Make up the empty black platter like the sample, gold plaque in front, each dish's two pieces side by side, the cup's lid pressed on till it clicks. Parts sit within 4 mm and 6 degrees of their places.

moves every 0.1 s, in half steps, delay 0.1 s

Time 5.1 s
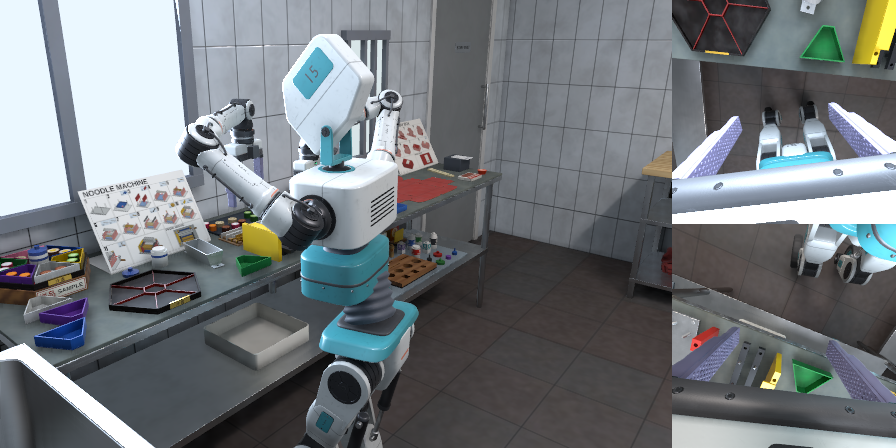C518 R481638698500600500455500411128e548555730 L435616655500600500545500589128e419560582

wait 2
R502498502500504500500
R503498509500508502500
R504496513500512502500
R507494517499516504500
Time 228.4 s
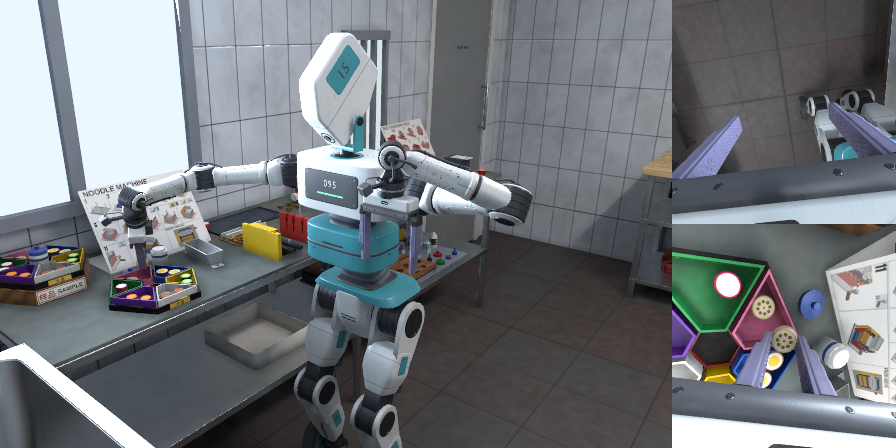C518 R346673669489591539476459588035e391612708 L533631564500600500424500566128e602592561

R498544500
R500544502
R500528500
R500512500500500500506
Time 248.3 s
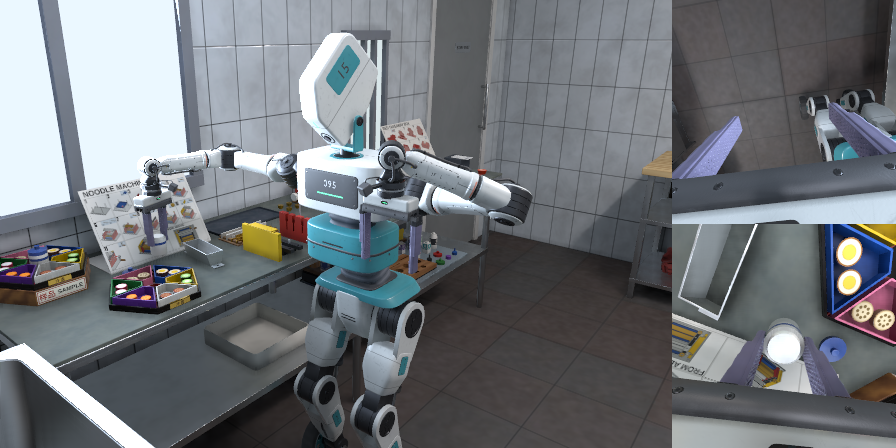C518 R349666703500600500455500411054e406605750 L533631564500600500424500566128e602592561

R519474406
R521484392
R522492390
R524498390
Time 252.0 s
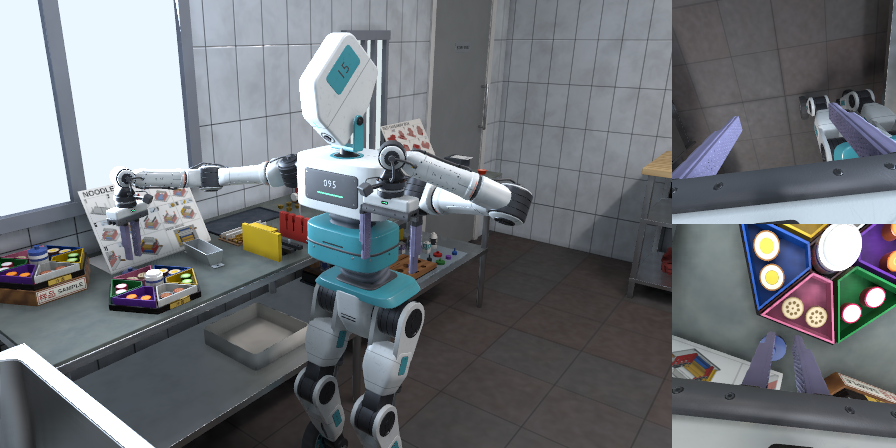C518 R333672680501600499455500411026e394616723 L533631564500600500424500566128e602592561

R470534534
R486522514502500502500
hold
hold
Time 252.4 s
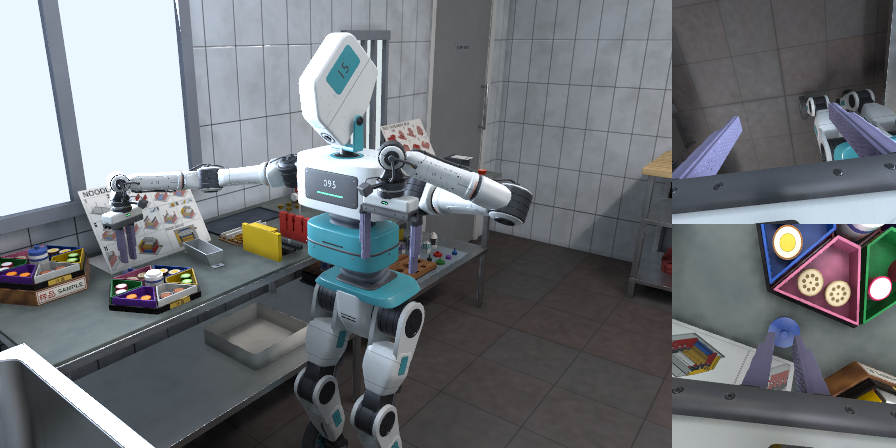C518 R329677685501600500455500411026e394617722 L533631564500600500424500566128e602592561

hold
R500514500
R500526500
R500532500500500502500
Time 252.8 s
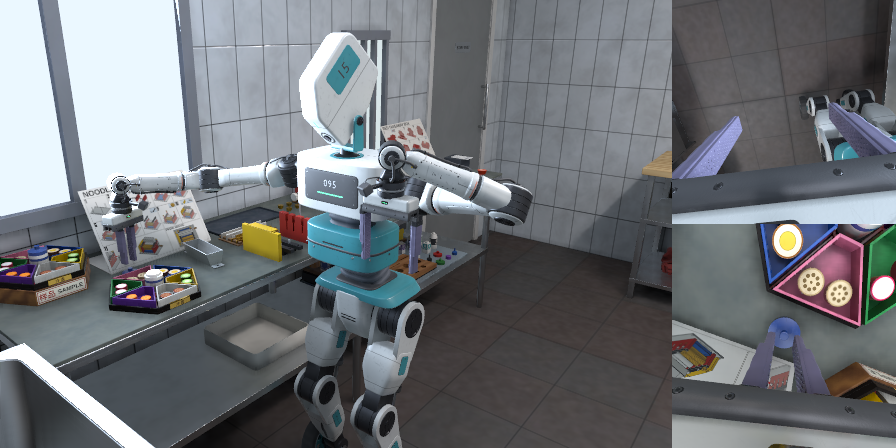C518 R329679685500600500455500411026e394617723 L533631564500600500424500566128e602592561

R500532500
R500526500
R500520498
hold
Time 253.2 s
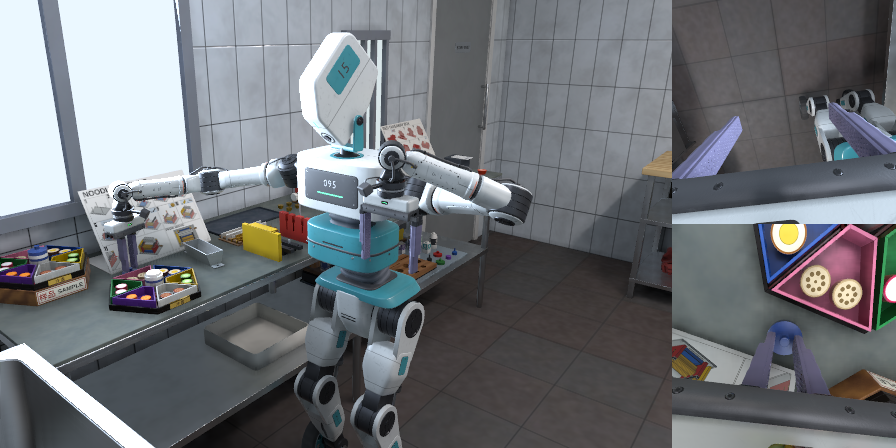C518 R329685685499600500455500411026e394619723 L533631564500600500424500566128e602592561

R500502500
R500500500500500500474
R500500500
hold
hold
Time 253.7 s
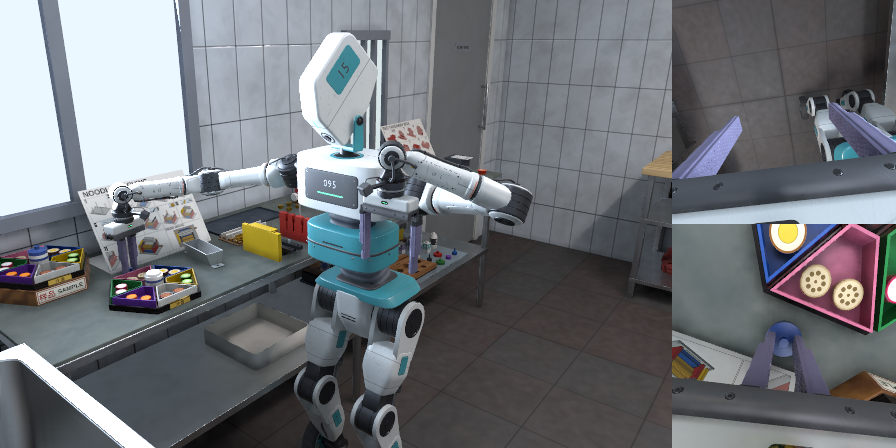C518 R329686685499600500455500411015e394619723 L533631564500600500424500566128e602592561

hold
hold
R500496500
R500478500
R500456500
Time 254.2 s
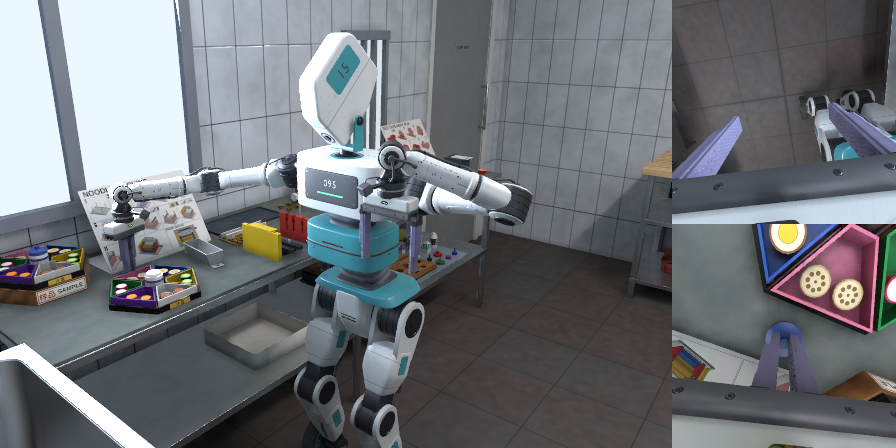C518 R329684685499600500455500411013e394619723 L533631564500600500424500566128e602592561

R500446500
R500450500
R500470502
hold
